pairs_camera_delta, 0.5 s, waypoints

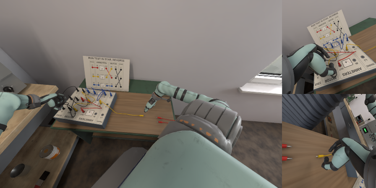R 54 116 692, -12 57 81, -75 48 -45, 12, tips 14 22 91, 14 57 92, 5 36 62. L -427 62 526, 33 61 72, 4 75 -66, 11, tips 14 -22 90, 14 -57 92, 6 -36 62. Base. Head -46 46. Camera 698, 5 -66 -75

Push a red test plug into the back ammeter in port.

R: position x=+79 y=+35 z=+15 rotation rx=+13.9 ry=-31.5 rz=-6.6 grip=+1 thumb thumb_x=+1 thumb_y=+0 thumb_z=+0 index index_x=+0 index_y=+0 index_z=+0 middle middle_x=+0 middle_y=+0 middle_z=+0 | L: position x=+0 y=+0 z=+0 rotation rx=+0.0 ry=+0.0 rz=+0.0 grip=-1 thumb thumb_x=+0 thumb_y=+0 thumb_z=+0 index index_x=+0 index_y=+0 index_z=+0 middle middle_x=+0 middle_y=+0 middle_z=+0 | base forward=+0 left=+0 turn_left=+0.0 | head pan=+0.1 tilt=+0.0
